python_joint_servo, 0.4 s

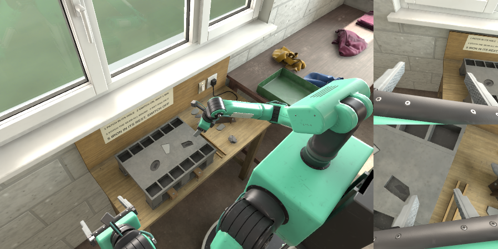R joints 45 28 -53 114 -139 97 32, 565 -84 161, 35 14 -93, 49 -87 5, 64. L joints -7 38 61 142 -113 91 0, 394 505 408, 90 0 -43, -3 -100 -7, 110. Torso joints 628. Base. Camera 27 542 1155, 46 -46 -76, -69 -72 3
right.servo_j([0.782, 0.481, -0.932, 1.983, -2.431, 1.691, 0.558])
right.gripper.move(0.064)
left.servo_j([-0.124, 0.666, 1.059, 2.485, -1.968, 1.586, -0.006])
left.gripper.move(0.110)
torso.move(0.628)
base.move(0.000, 0.000, 0.000)

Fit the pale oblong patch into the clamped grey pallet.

right.servo_j([0.616, 0.649, -0.835, 2.075, -2.501, 1.640, 0.763])
left.servo_j([-0.124, 0.667, 1.059, 2.484, -1.970, 1.585, -0.006])
